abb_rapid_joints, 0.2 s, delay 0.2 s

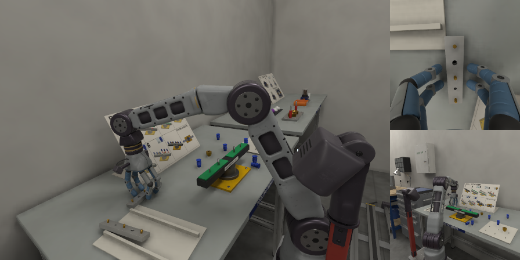R joints -24 20 84 2 82 15, 789 226 17, -10 -1 -99, 98 15 -10, 46, tips 19 -31 147, 18 31 146, -18 31 146, -18 -31 146. Torso joints 113. Base. Camera 254 590 424, 59 -75 -30, -80 -60 -8
MoveAbsJ [-24.3,19.6,84.3,1.8,81.6,15.5], vmax, fine, tool0;
g_MoveTo 46.4;
Set_thumb [18.7,-31.4,146.5];
Set_index [18.4,31.0,146.2];
Set_middle [-18.4,31.2,146.0];
Set_ring [-18.4,-31.3,146.4];
Set_torso [113.0];
Set_base [0.0,0.0,0.0];

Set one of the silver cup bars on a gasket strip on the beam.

MoveAbsJ [-24.3,19.6,84.5,1.9,81.4,15.5], vmax, fine, tool0;
g_MoveTo 29.0;
Set_thumb [18.7,-20.8,146.5];
Set_index [18.4,21.7,146.2];
Set_middle [-18.4,22.0,146.0];
Set_ring [-18.4,-20.9,146.4];
Set_base [0.0,-0.2,0.0];
